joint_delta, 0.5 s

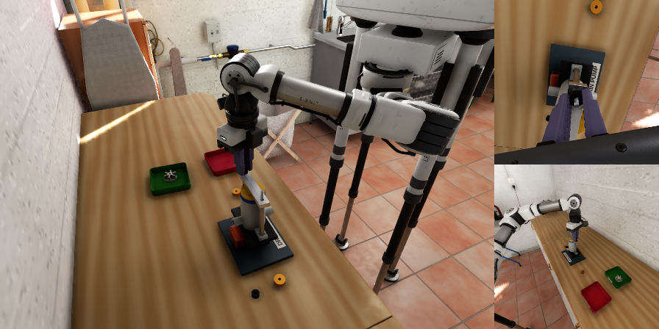R joints -40 105 75 98 72 102 28, 718 -101 1132, 0 0 -100, -100 1 0, 16. Torso joints 687. Base. Camera 1114 306 1561, -57 -57 -60, -70 72 -2

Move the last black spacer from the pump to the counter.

R505533466499460525477484 B500500500
